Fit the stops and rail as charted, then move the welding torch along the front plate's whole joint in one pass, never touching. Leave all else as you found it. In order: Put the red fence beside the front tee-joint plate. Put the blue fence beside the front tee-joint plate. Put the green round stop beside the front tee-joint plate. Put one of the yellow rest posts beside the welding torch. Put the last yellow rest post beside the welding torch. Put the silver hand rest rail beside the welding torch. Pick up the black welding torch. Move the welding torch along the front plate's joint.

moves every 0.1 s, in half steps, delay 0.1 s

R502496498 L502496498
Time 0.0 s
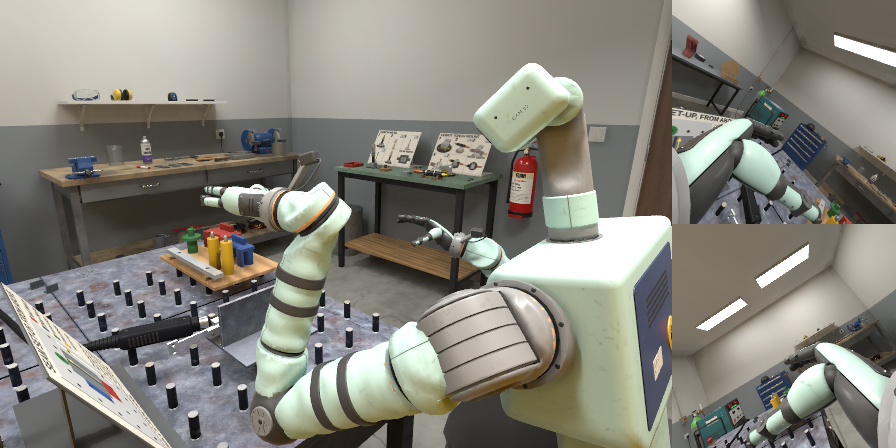C516 R545577496403498474477461589080t513490603i518589604m503590605e638636454 L458537420471508596596505528081t513510603i518411604m503411605e481607372

R502490498e507490507 L504490498e514500516
R504474498e520468516 L505474495e542494545
R503458496502500502500e528446517 L507456495502500502500e565478557
R505448495e524436517 L507446495e573464556
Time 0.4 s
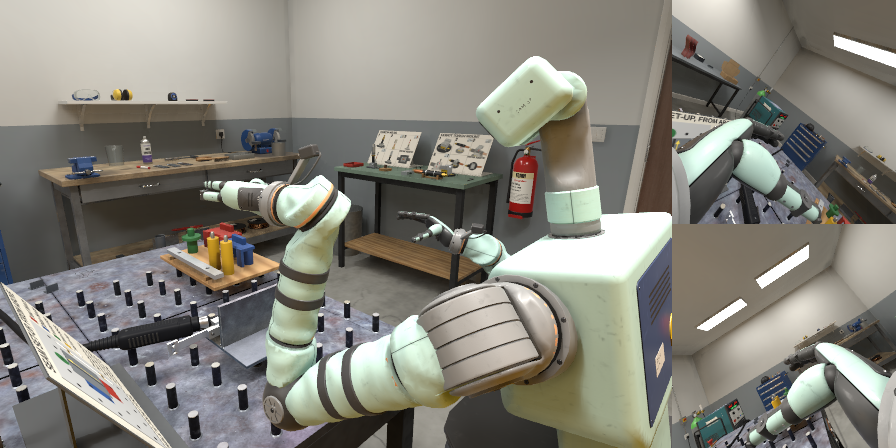C516 R545572496403497474478461589080t513490603i518589604m503590605e641629456 L459532420472507596596505528081t513510603i518411604m503411605e488604381

R504442498e516436518 L503442496e571450558
R502450498e512442513 L500452498e559452537
R498458500e511446507 L498460500e551458520
R498462500e511446505 L498462498e548458516
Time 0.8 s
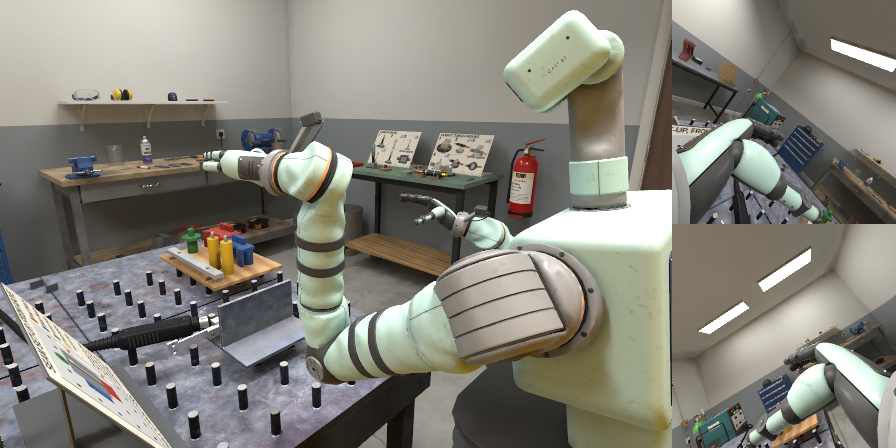C516 R545563496403497474478460589080t513490603i518589604m503590605e644619459 L459522419472507596596505528081t513510603i518411604m503411605e499595389

R500460498e513446505 L500460498e551454518
R500462498e513446505 L500462500e555452524
R500472500498500498500e514448502 L500472500e561456521
R500486500e514460500 L498486500498498498500e559466519
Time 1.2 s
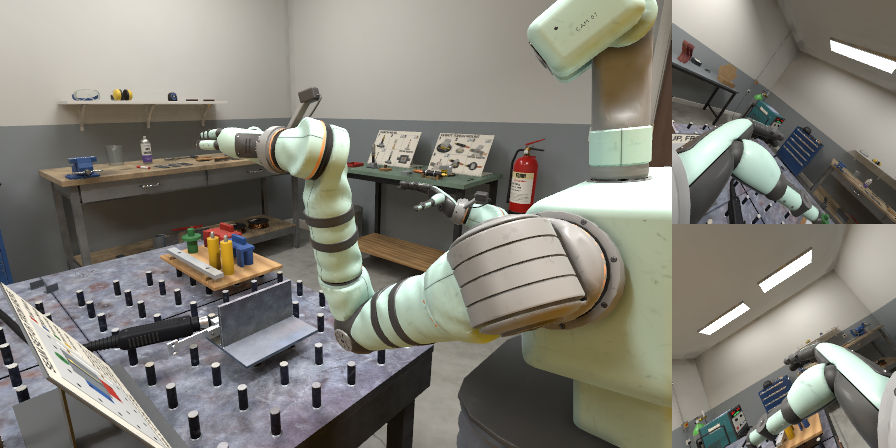C516 R545555496403497474478460589080t513490603i518589604m503590605e647607459 L459514420472507596596505528081t513510603i518411604m503411605e511585394

R500496498e508482501 L498498500e538482518
Le513496510
hold
hold
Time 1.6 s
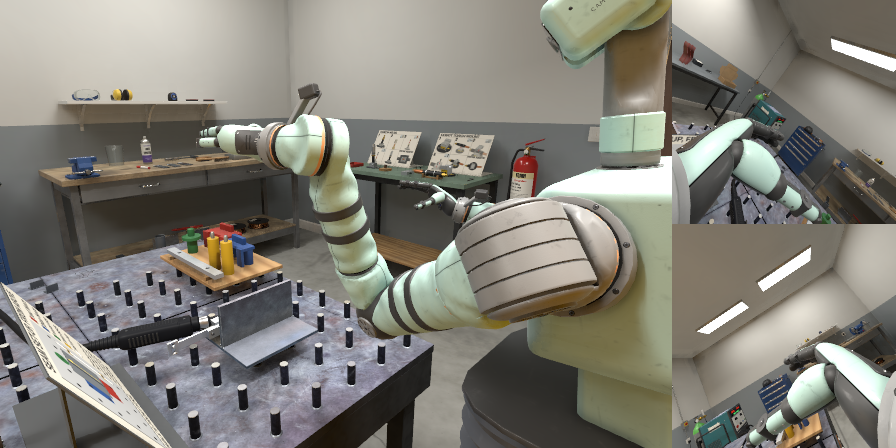C516 R545555496403497474477462589080t513490603i518589604m503590605e649602459 L459514420471508595596505528081t513510603i518411604m503411605e519580397

hold
hold
R504494498496498502500
R506494499491496505500
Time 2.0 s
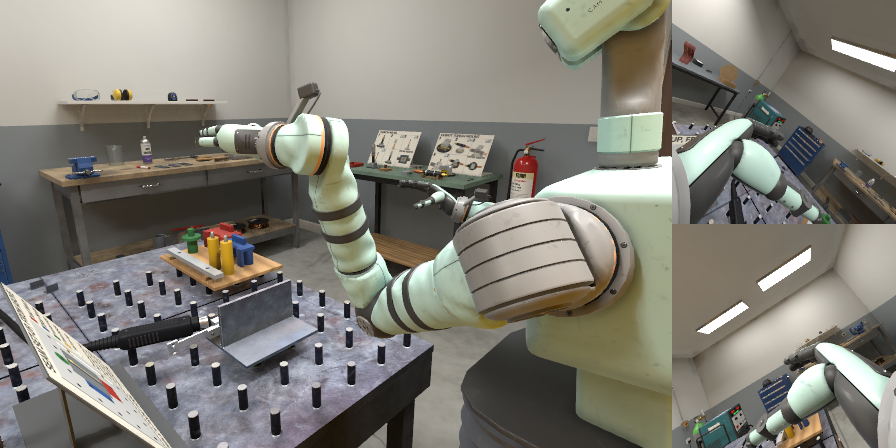C516 R545554496403497474477462590080t513490603i518589604m503590605e649603459 L459514420471508595596505529081t513510603i518411604m503411605e519580398

R508494499483492506500
R512492499475488511500
R516490500467486514500
R520490502460484517500
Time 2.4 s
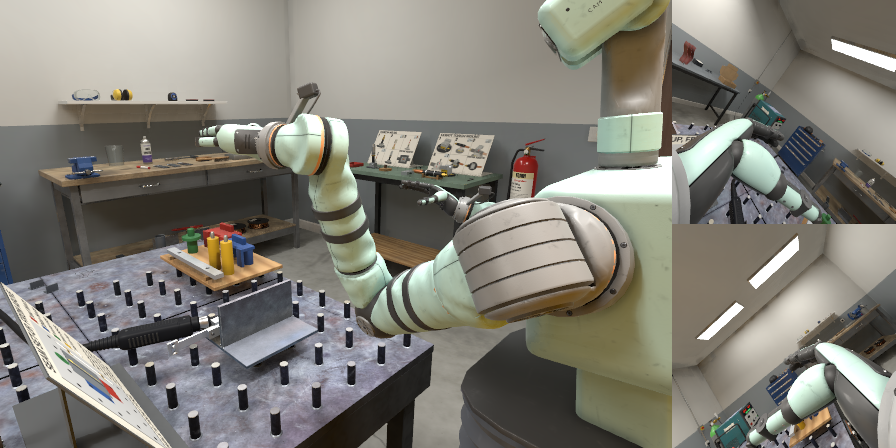C516 R548553497407484468472477593080t513490603i518589604m503590605e652602460 L458514420471508595596505529081t513510603i518411604m503411605e519580397

R525488505454482520500
R529484511449482524500
R534484518441480527500
R537484524433478530500e522492497
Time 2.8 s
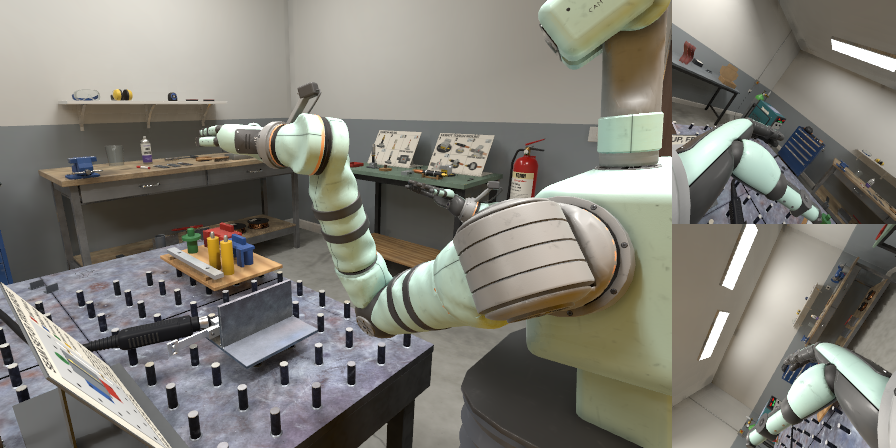C516 R553550499415459466462504592080t513490603i518589604m503590605e655601459 L458514420471508595596505529081t513510603i518411604m503411605e519580397

R542484529429476533500e526488499
R549488536424476535500e528490497
R554490544418478538500e528490495
R555496552412478541500e528488497
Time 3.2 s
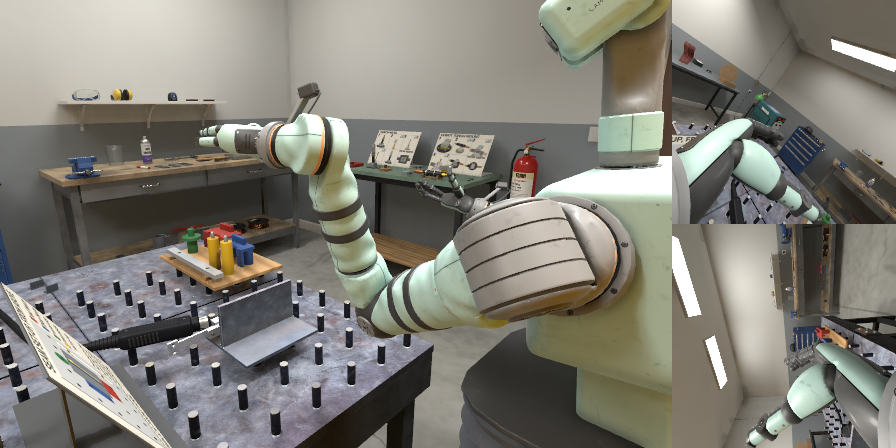C516 R565547509438422491438542566080t513490603i518589604m503590605e662598457 L459514420471508595596505528081t513510603i518411604m503411605e519580397

R555504556409478543500e530488494
R558512560405478546500e530486494
R560522561403480548500e532484494
R558530560401482548500
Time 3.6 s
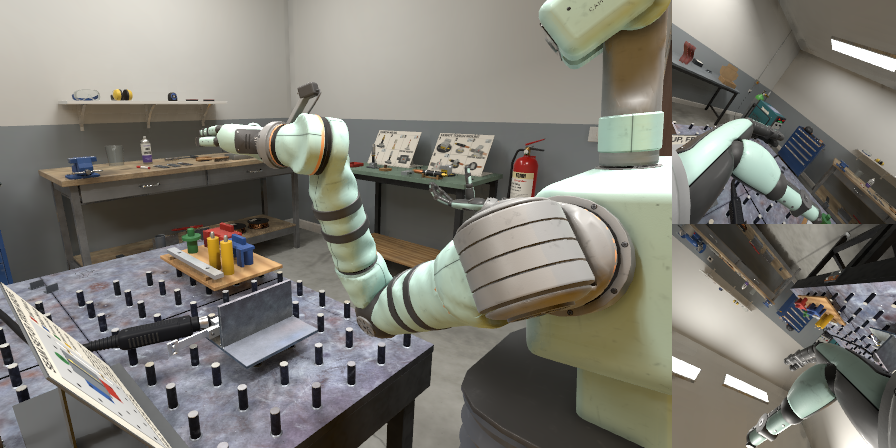C516 R577549522461415536416549525080t513490603i518589604m503590605e667596456 L458514420471508595596505528081t513510603i518411604m503411605e519580397

R555540556399482550500
R552546548398484553500
R547552541398486553500
R542554531400488552500e528480497
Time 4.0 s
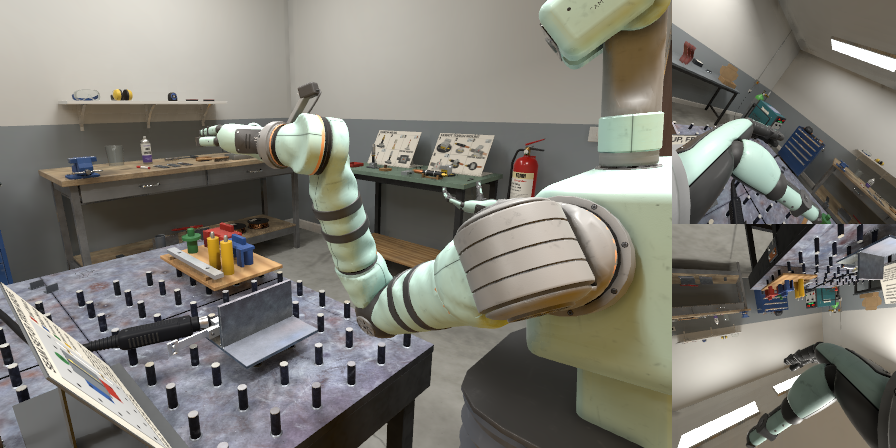C516 R590560536480453586402515485080t513490603i518589604m503590605e675592455 L459514420471508595596505528081t513510603i518411604m503411605e519580397

R541558525399492550500e524480495
R543562523397498547500e524476499
R547562521394506543500e523472505
R548562514396510539500e521472510
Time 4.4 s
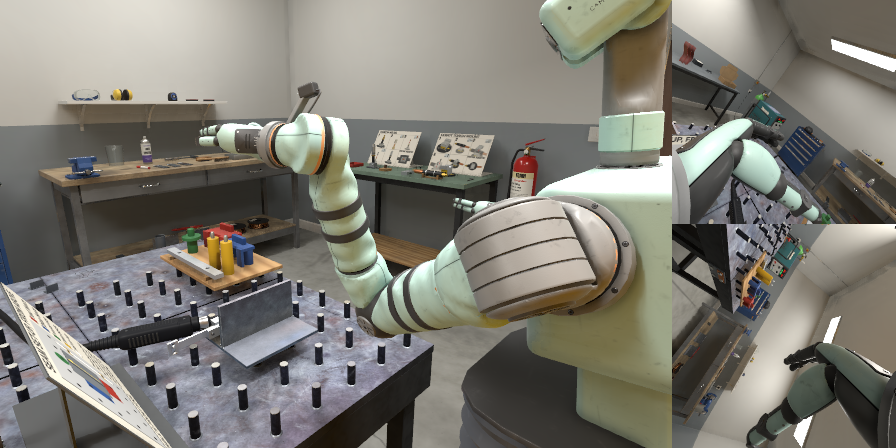C516 R600576543482521596407466489080t513490603i518589604m503590605e681587454 L459514420471508595596505529081t513510603i518411604m503411605e519580397

R545556503398512537500e519470510
R539544489401512534500e517470510
R531528476409510531500e515470510
R524514469417510528500e515472510
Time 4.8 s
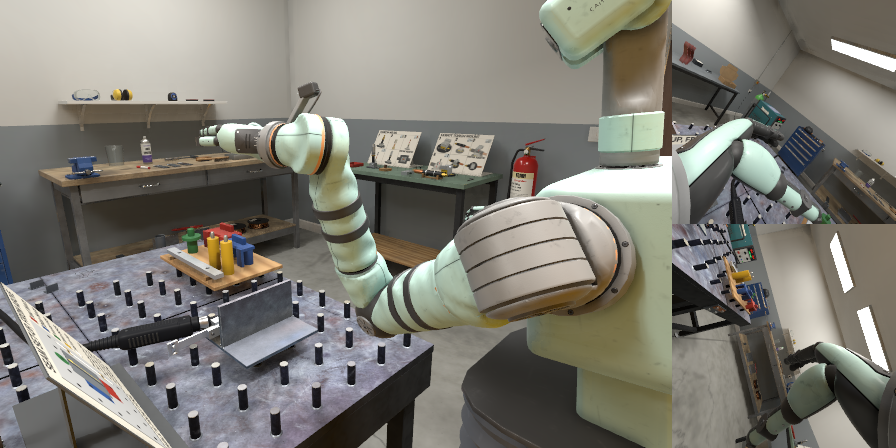C516 R609591541473580553422450536080t513490603i518589604m503590605e687579456 L459514420471508595596505529081t513510603i518411604m503411605e519580397

R518502464422508525500e513472510
R514494462430506523500e511474509
R510486463438504522500e509476509
R508480465446502519500e507480507
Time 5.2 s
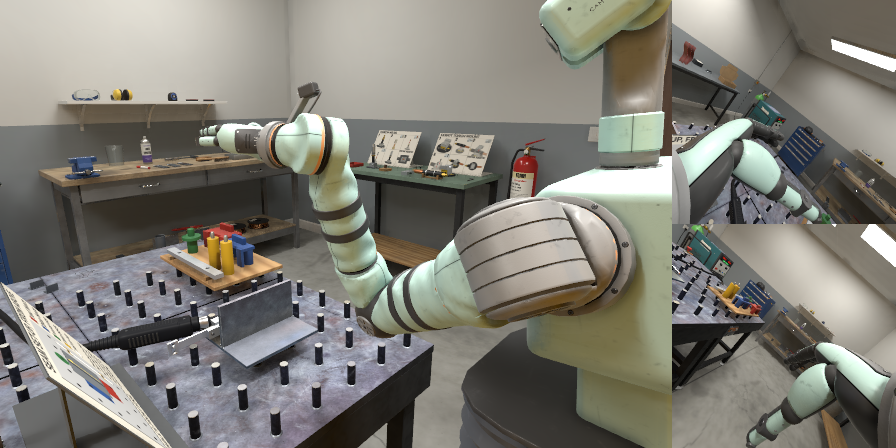C516 R612591532458591507432464564080t513490603i518589604m503590605e690573457 L459514420471508595596505529081t513510603i518411604m503411605e519580397

R506476469454500516500e505482507
R505476471463500512500e505484505
R503480475471500510500e505488505
R502482482477500509500e502492504
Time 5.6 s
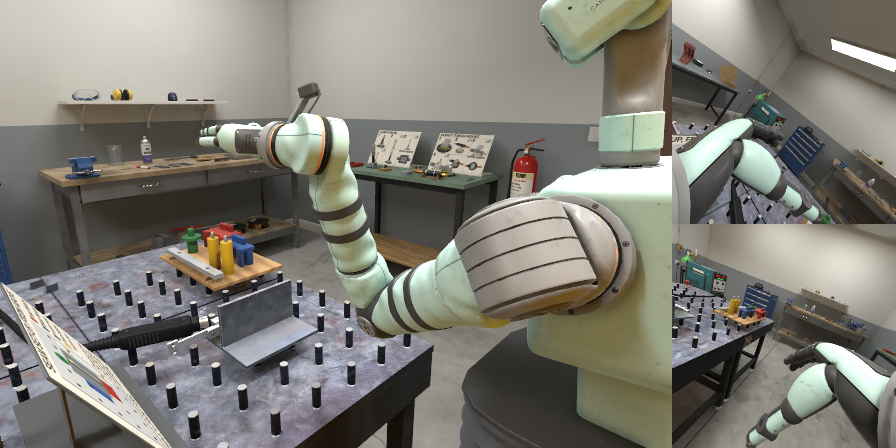C516 R613587525450584481436478573080t513490603i518589604m503590605e691570458 L459514420471508595596505529081t513510603i518411604m503411605e519580397

R501486488485498506500e500494504
R501490492492498503500e498496504
Re498500502
hold
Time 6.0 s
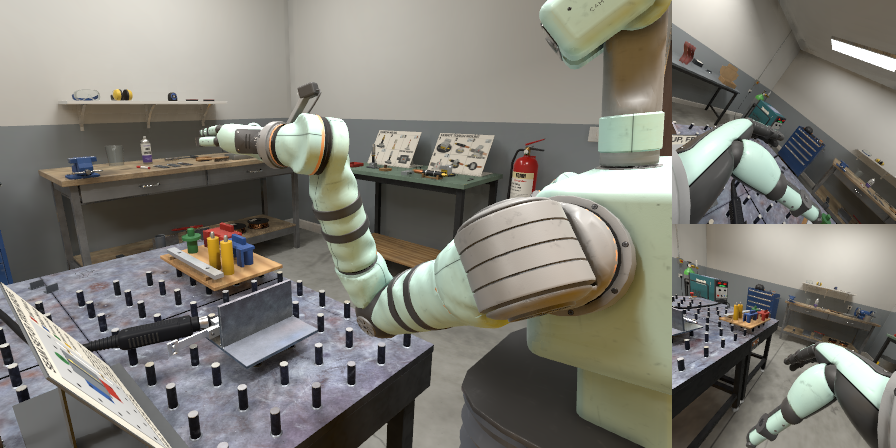C516 R613586524447581475436481574080t513490603i518589604m503590605e691569458 L459514420471508595596505529081t513510603i518411604m503411605e519580397

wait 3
R500494496
R499492494
hold
hold
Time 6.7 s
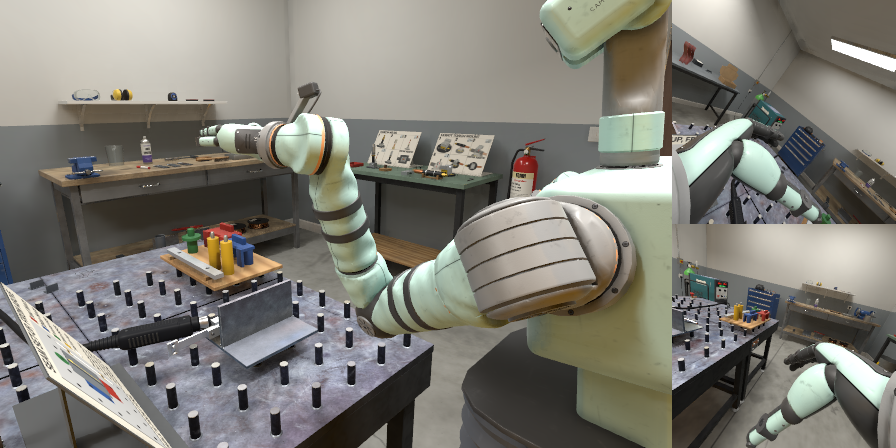C516 R613585523447581475436481574080t513490603i518589604m503590605e691569458 L459514420471508595596505529081t513510603i518411604m503411605e519580397

hold
B499496503
B496485509
B493470517
B490458524
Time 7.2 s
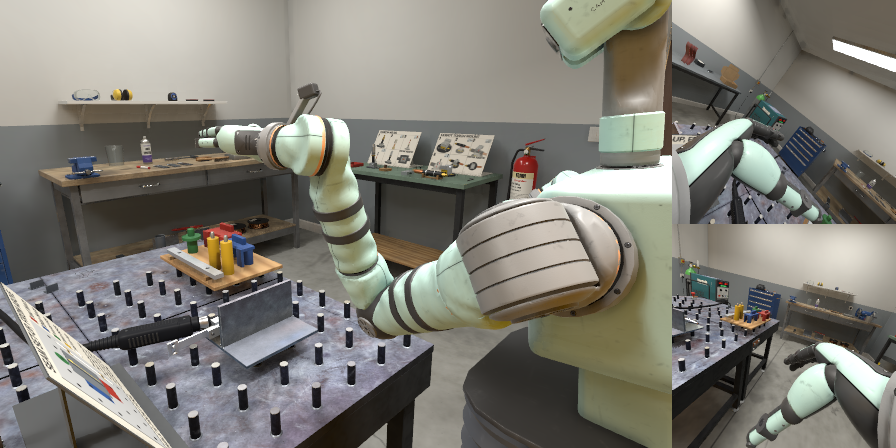C516 R613584524448582474435481573080t513490603i518589604m503590605e693569461 L459514419470508595595504530081t513510603i518411604m503411605e521580398

B489449529
B488445532
B488445532
B489450529
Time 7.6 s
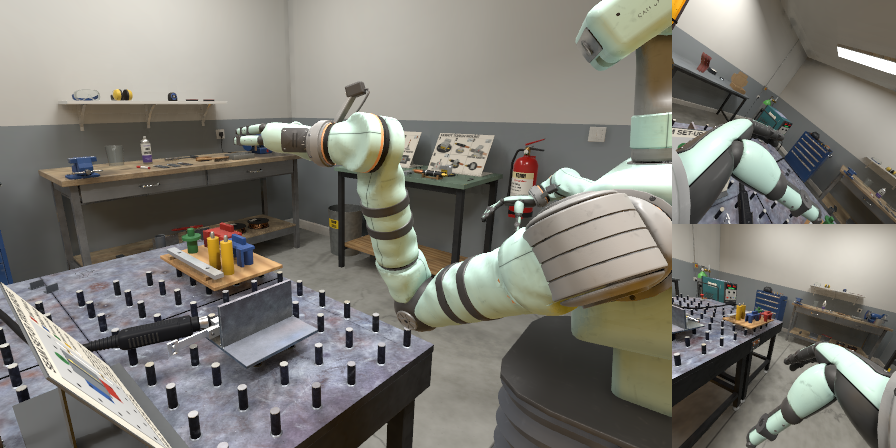C516 R620585540450581469428481567080t513490603i518589604m503590605e705569486 L478513420461508592592505539081t513510603i518411604m503411605e542580405

B491459524
B493472517
B497487508
B500495503
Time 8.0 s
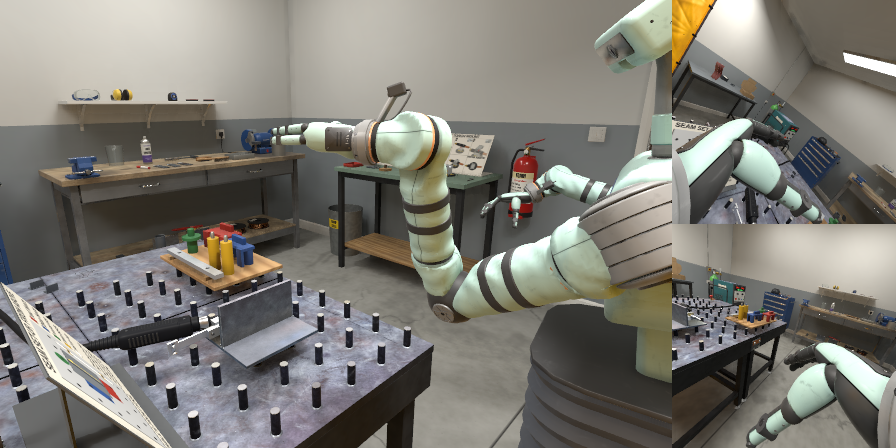C516 R623586549452581466424481562080t513490603i518589604m503590605e710569498 L488513422455508589590505544081t513510603i518411604m503411605e550580408

B501495504
B502491508
B503486512
B504481516
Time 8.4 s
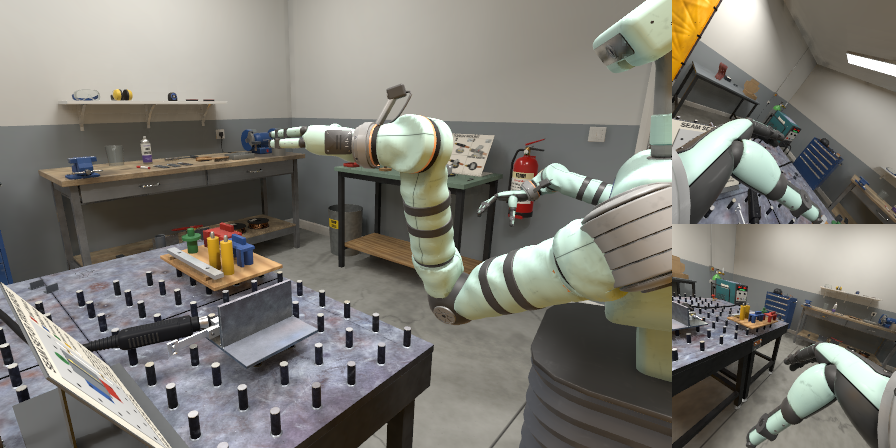C516 R620584551453581465423481561080t513490603i518589604m503590605e709569504 L487514419454508588589504546081t513510603i518411604m503411605e553580410

B505477519
B506473523
B507469527
B509465530
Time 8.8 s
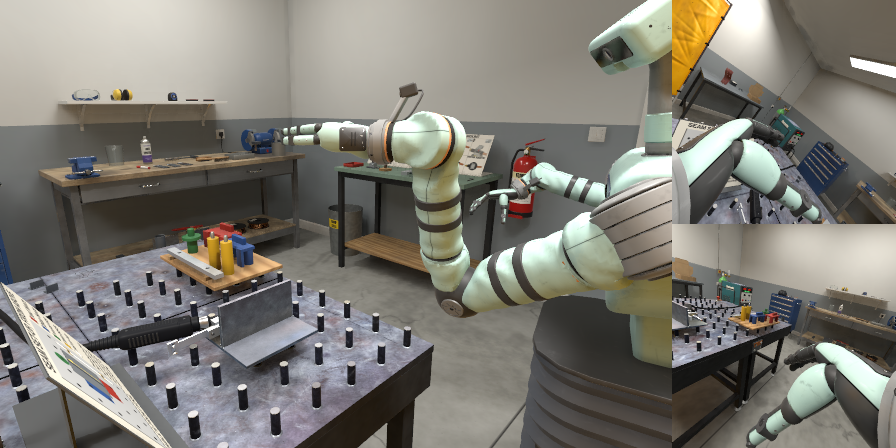C516 R615585561455581462419481556080t513490603i518589604m503590605e706569520 L491514422448508585585505552081t513510603i518411604m503411605e556580416

B510461534
B510457537
B511454540
B512450543
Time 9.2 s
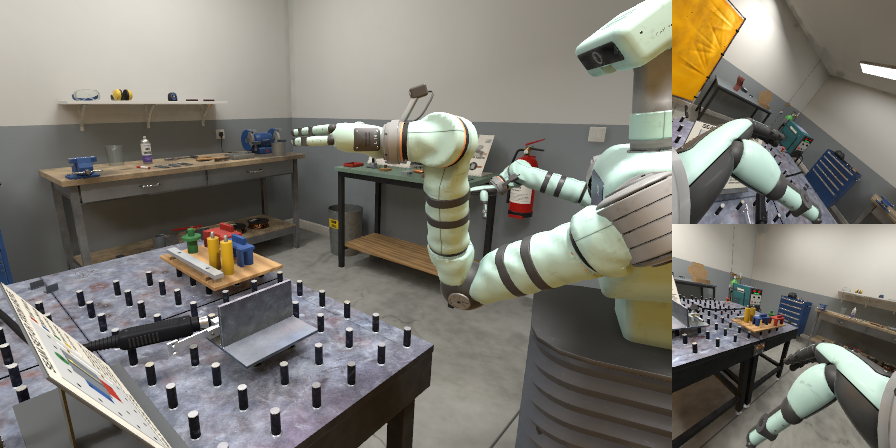C516 R604585575460581458413481547080t513490603i518589604m503590605e699569545 L496514423439508579579505561081t513510603i518411604m503411605e561580425

B513447545
B514444548
B515441551
B515439553
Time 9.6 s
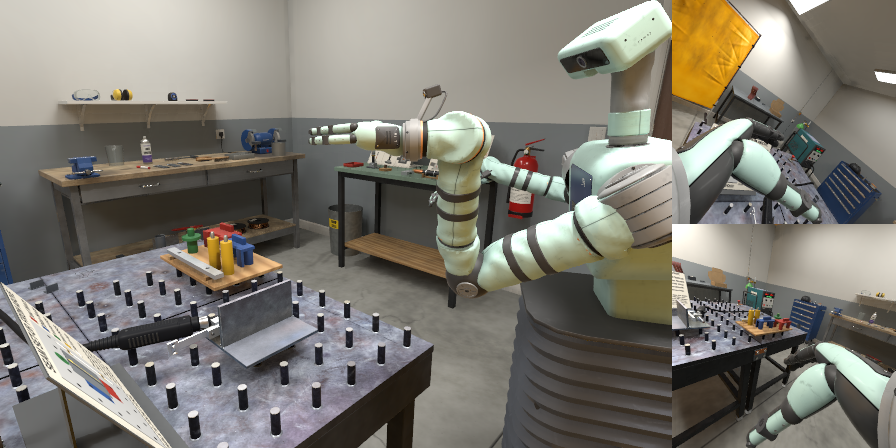C516 R587585592466581452408481534080t513490603i518589604m503590605e685569577 L502514426429508570570505571081t513510603i518411604m503411605e566580438

B516437554
B517434556
B517433558
B518432559
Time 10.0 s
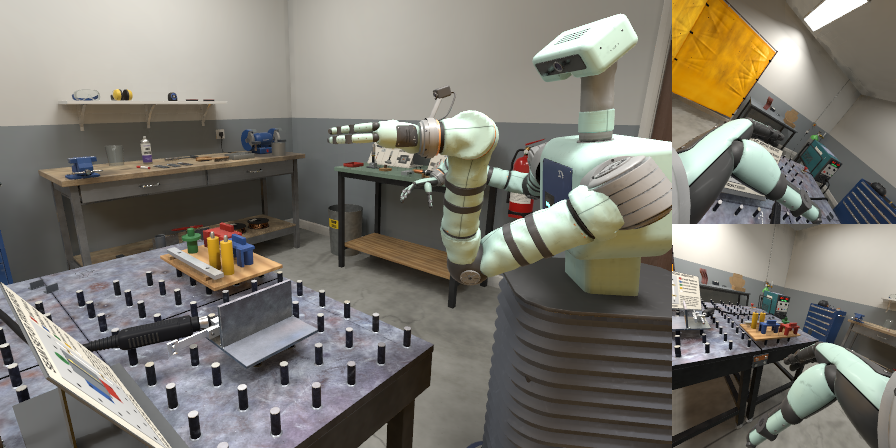C516 R564585609475581447403481518080t513490603i518589604m503590605e663569611 L508514431418508557557505582081t513510603i518411604m503411605e570580453

B519430560
L500498496 B519429561
B519429562
B519428562
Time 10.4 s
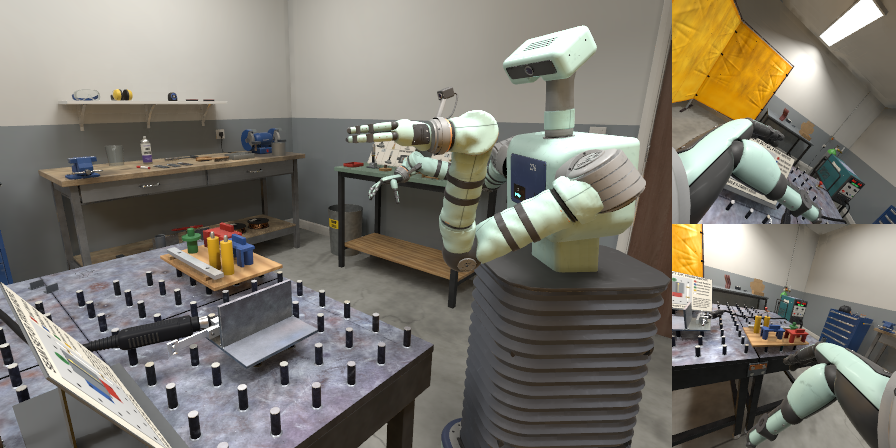C516 R536585623485581444402481500080t513490603i518589604m503590605e632569643 L514514438409508540541505591081t513510603i518411604m503411605e570580471

B519428562
B519428563
B519428563
B519428562
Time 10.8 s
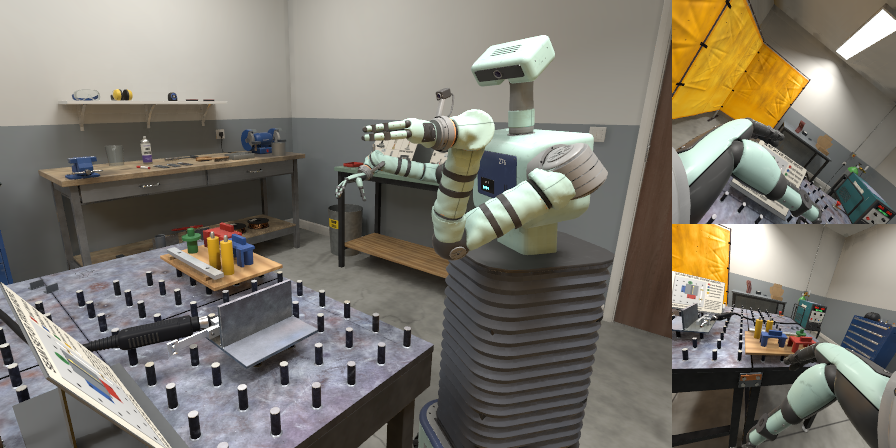C516 R505585631496581442404481481080t513490603i518589604m503590605e595569669 L519513445403508522523505597081t513510603i518411604m503411605e568580489

B518430560
B518431559
B518433558
B517434557
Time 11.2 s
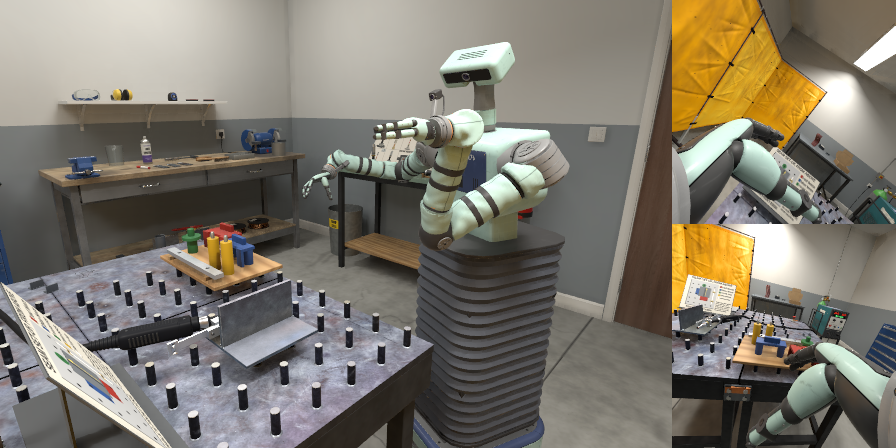C516 R478585634505581442408481465080t513490603i518589604m503590605e566569684 L521513453401508506507505600081t513510603i518411604m503411605e564580501

B516436555
B516438553
B515441551
B514444549
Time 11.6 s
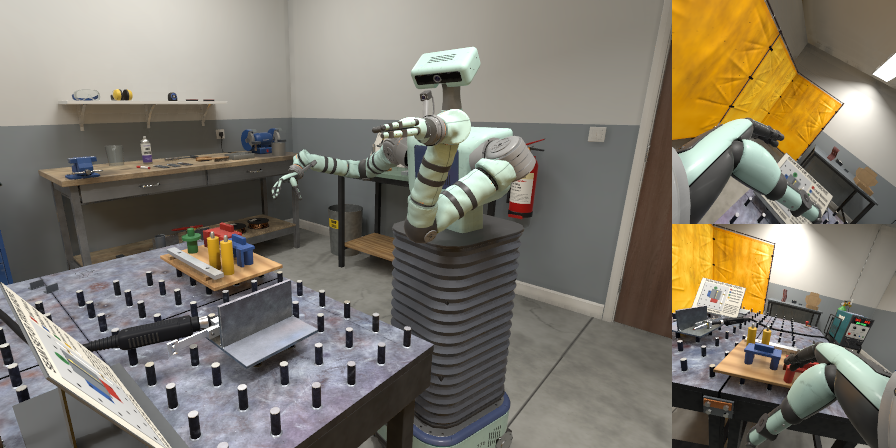C516 R446585631516581444416481449080t513490603i518589604m503590605e519569698 L523513461401508487488505599081t513510603i518411604m503411605e554580518

B513446547
B513449544
B512453541
B510456537
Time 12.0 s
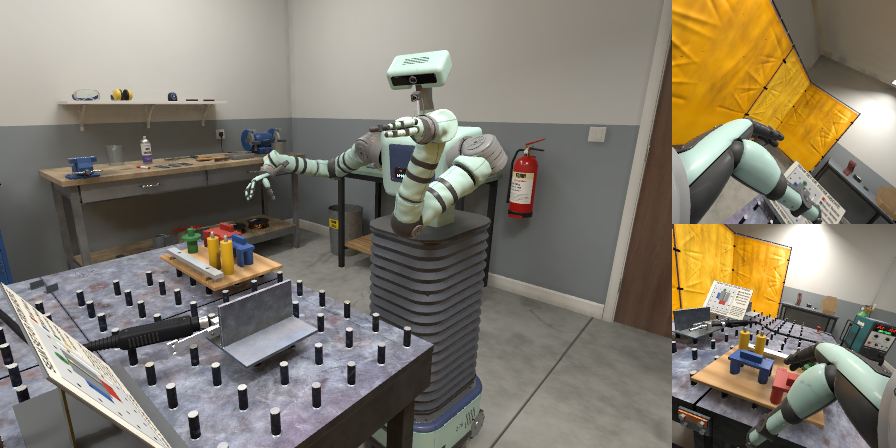C516 R424585625524581447424481437080t513490603i518589604m503590605e487569701 L523513468404508474474505596081t513510603i518411604m503411605e547580528

B509459534
B509464531
B508468528
B506471525
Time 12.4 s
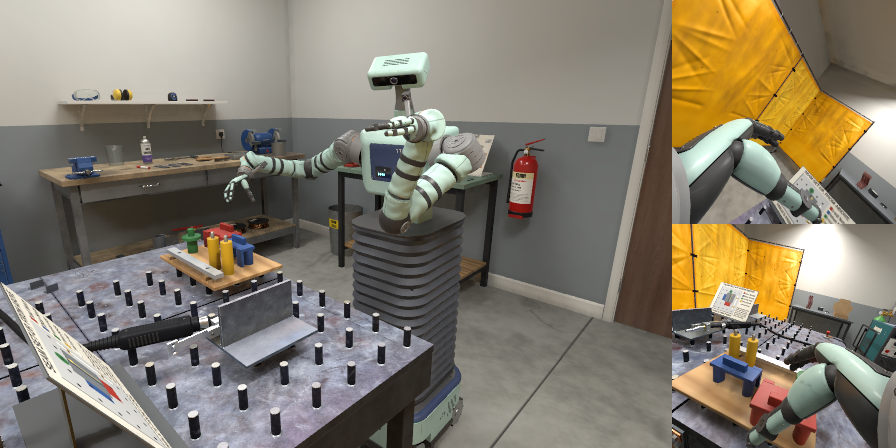C516 R407585619529581449431481430080t513490603i518589604m503590605e464569701 L522513473407508464464505593081t513510603i518411604m503411605e540580535

B505476521
B505480517
B504484513
B502489510
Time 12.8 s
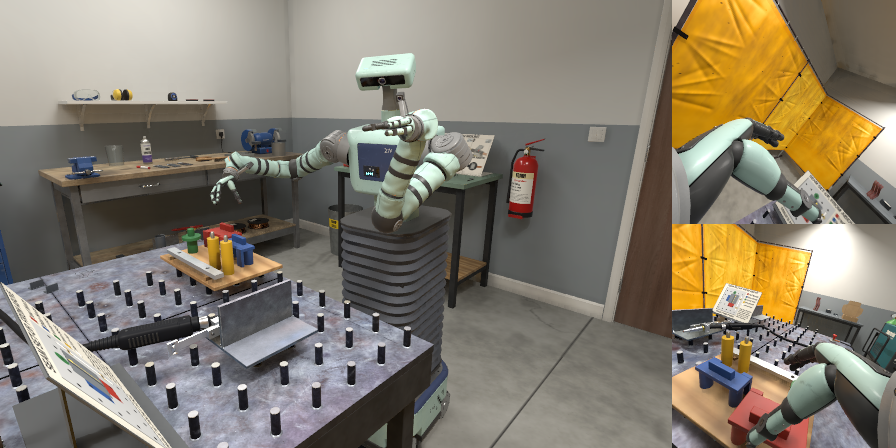C516 R398585614532581451435481426080t513490603i518589604m503590605e451569700 L522513475410508458459505591081t513510603i518411604m503411605e536580538

B501493506
hold
hold
hold
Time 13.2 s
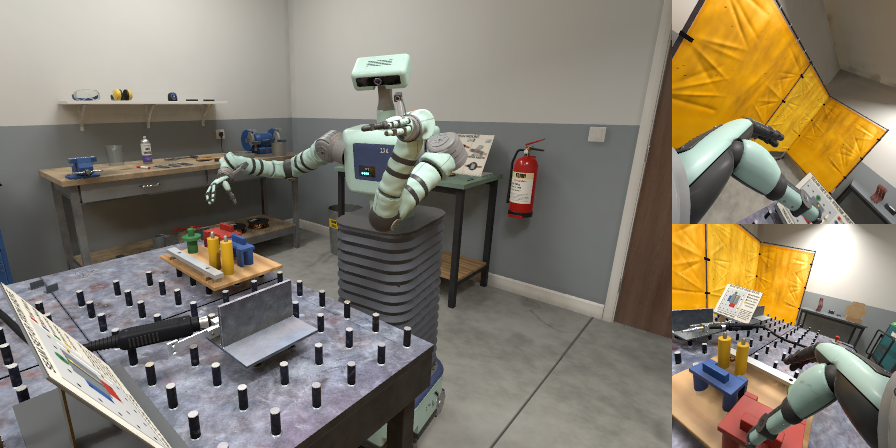C516 R396585613533581452437481425080t513490603i518589604m503590605e449569700 L522514476410508457457505590081t513510603i518411604m503411605e535580539

hold
hold
hold
hold
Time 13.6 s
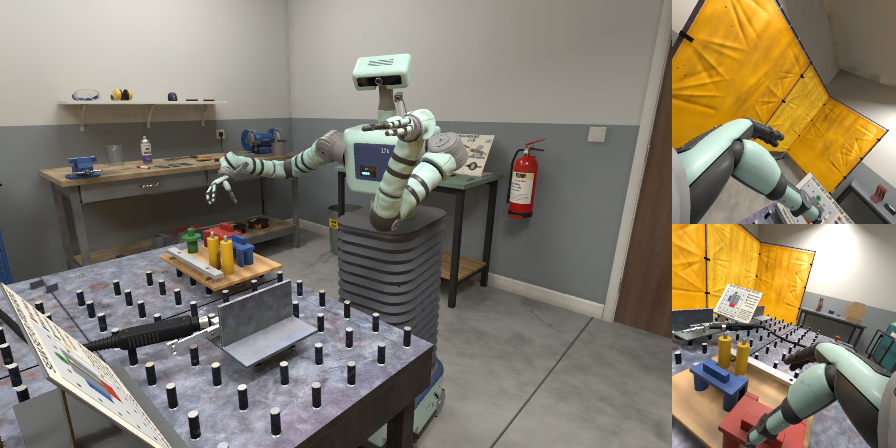C516 R396585613533581452436481425080t513490603i518589604m503590605e449569700 L522514476410508457457505590081t513510603i518411604m503411605e535580539

hold
R504498500
R504514500t500506501i500494501m500494500
R504534498498500500500t500511501i500489501m500488500
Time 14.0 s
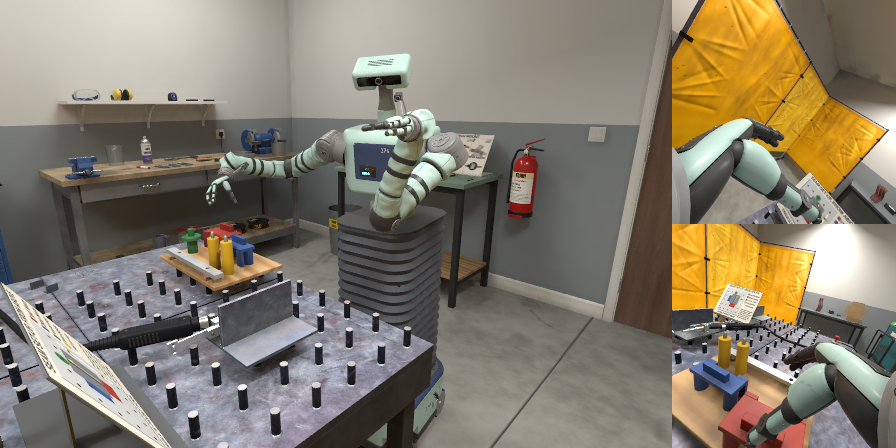C516 R396587613533581452436481425080t513491604i518588605m503589605e449570700 L522514476410508457457505590081t513510603i518411604m503411605e535580539

R505554495498500498500t500511501i500488501m500488500
R507564493t500512500i500489500m500488500
R509560491t500511500i500489500m500488500
R509550491t500512500i500489500m500488500
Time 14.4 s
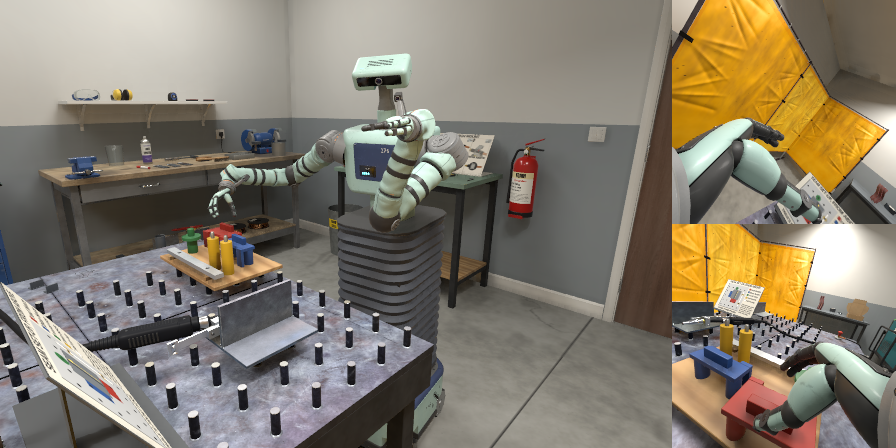C516 R397598611534580451436481425059t513503605i518574606m503575605e451576698 L522514476410508457457505590081t513510603i518411604m503411605e535580539

R507540495500500500500t500513500i500489500m500488500
R506530499t500504500i500498500m500499500
R502514500t501515498i500491499m500496499
Rt500501500i500496500m500496500
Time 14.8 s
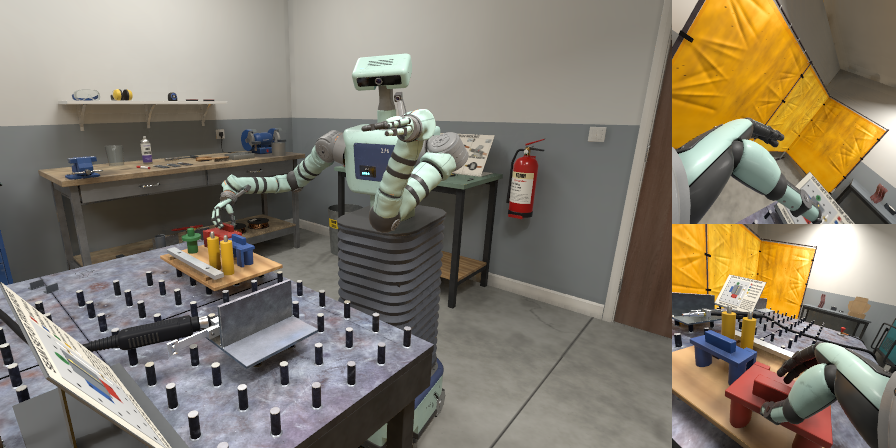C516 R398607610534580451436481425036t513516604i518564606m503565605e454582695 L522514476410508457457505590081t513510603i518411604m503411605e535580539

Rt500501500i500498500m500497500
Rt500510498i500491498m500495499
Rt500501500i500497500m500498500
Rt500503500i500495500m500495500
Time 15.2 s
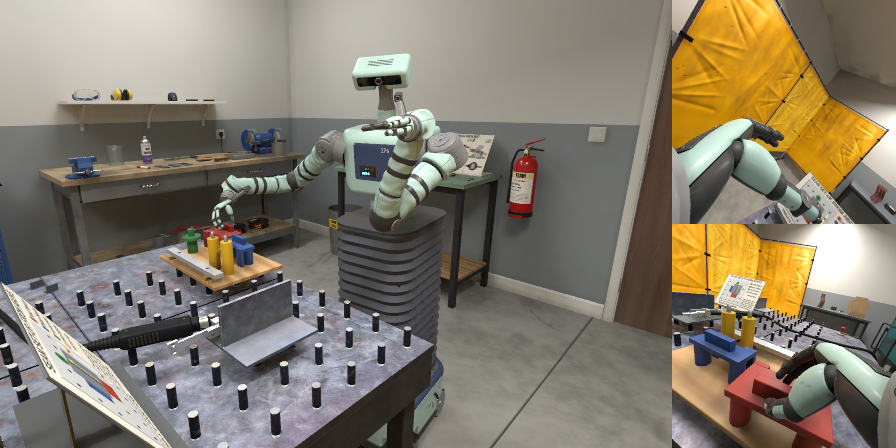C516 R398607610534580451436481425021t513524604i518555604m504560605e454581695 L522514476410508457457505590081t513510603i518411604m503411605e535580539

Rt500501501i500498501
Ri500496500m500496500
Rt500503500i500495500m500495500
Rt500504500i500495500
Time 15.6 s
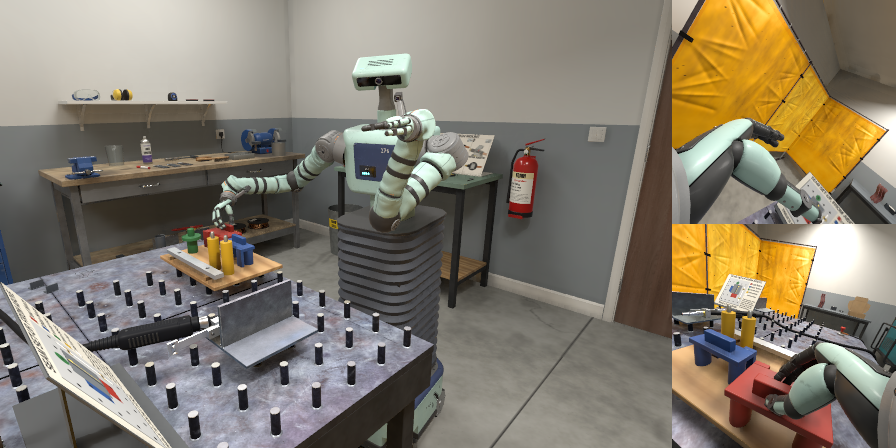C516 R398607610534580451436481425017t513524604i518552605m504555605e454581695 L522514476410508457457505590081t513510603i518411604m503411605e535580539

Rt500504500i500495500m500495500
Rt500504500i500499500m500495500
Rt500499500m500495500
Rm500495500
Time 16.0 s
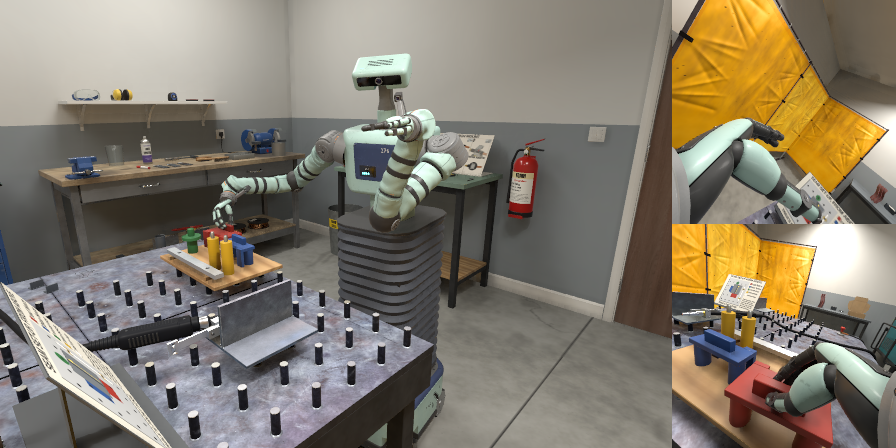C516 R398607610534580451436481425012t513526605i518551606m504550605e454581695 L522514476410508457457505590081t513510603i518411604m503411605e535580539

Rt500506498i500495498m500499499
Rt501518494i499488496m500496498
Rt503528489i499482493m500492496
R504496502t503529487i499481491m500491495
R504492502i499480491
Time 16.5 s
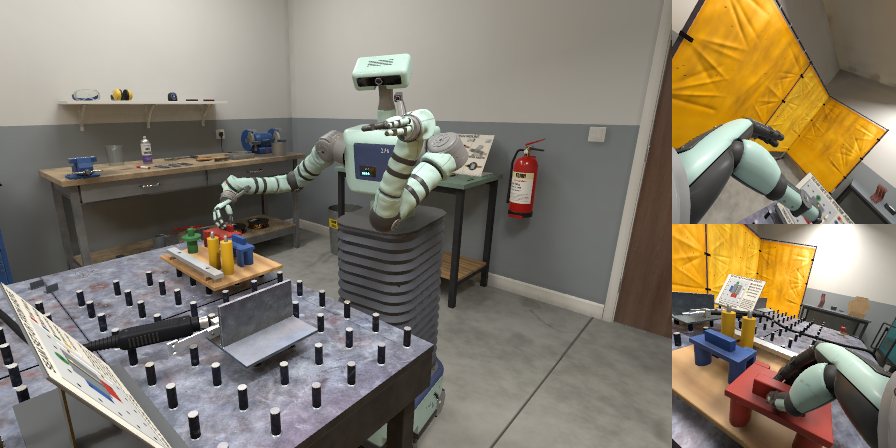C516 R398607610534580451436481425008t513528604i518549605m503549605e454581695 L522514476410508457457505590081t513510603i518411604m503411605e535580539

R504472500m501490495
R502448500
R502424502m501491495
R506404499
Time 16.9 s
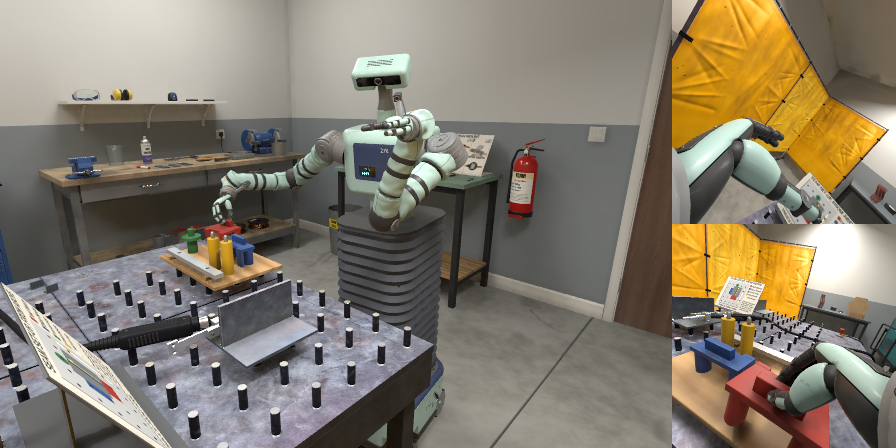C516 R398598610534580451436482425008t514529604i515550606m503548605e452576698 L522514476410508457457505590081t513510603i518411604m503411605e535580539

R517396488
R531402474e479458507
R549422456e482468502
R564442442498502500500t501527487i501478490m501492496
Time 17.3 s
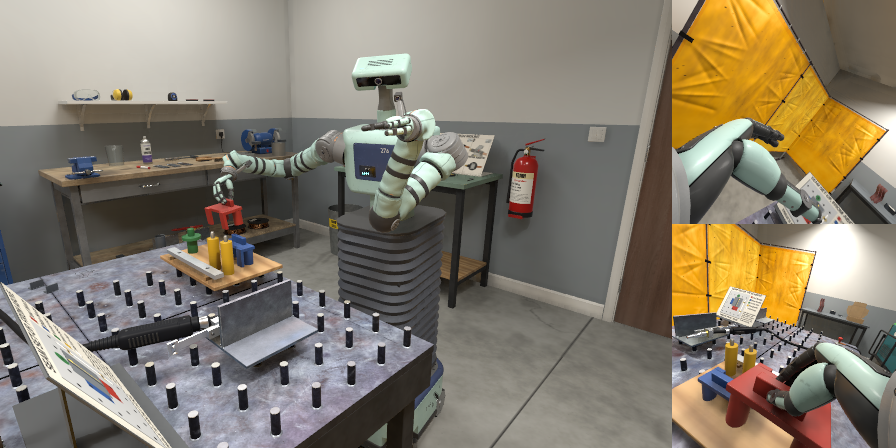C516 R404579605534580451436482425007t514529604i515550606m502548605e447566700 L522514476410508457457505590081t513510603i518411604m503411605e535580539

R572464433
R576478430
R576484430
R576484428500502500500i498480490m501490495e461484464
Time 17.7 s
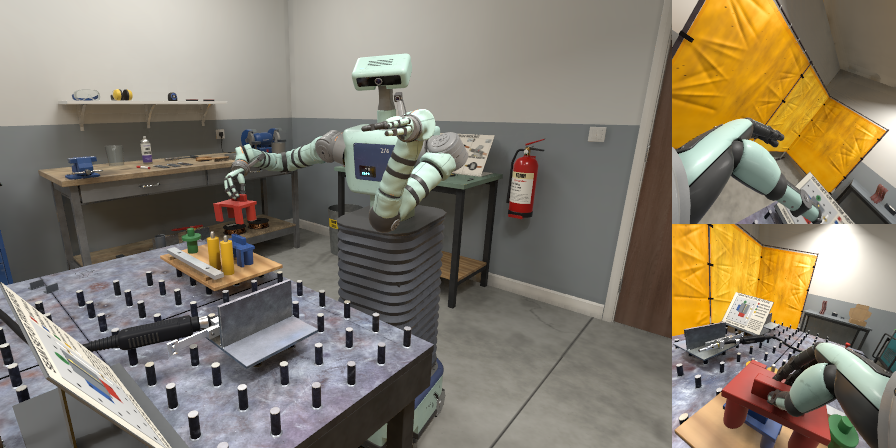C516 R418575591534580451435481426008t512528604i519549606m503549605e443561699 L522514476410508457457505590081t513510603i518411604m503411605e535580539

R576484428e458494451
R574484427
R573484423498502502500
R569484421e452522405
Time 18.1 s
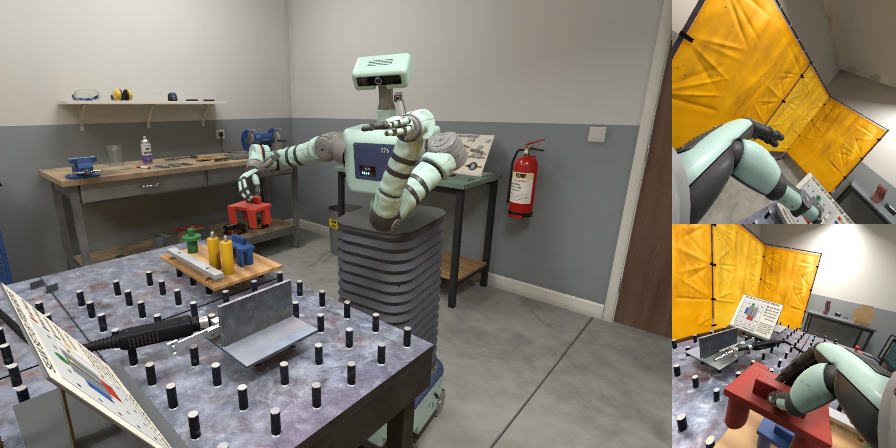C516 R436573573533581451434482427008t512529604i515550605m502549605e431558684 L522514476410508457457505590081t513510603i518411604m503411605e535580539

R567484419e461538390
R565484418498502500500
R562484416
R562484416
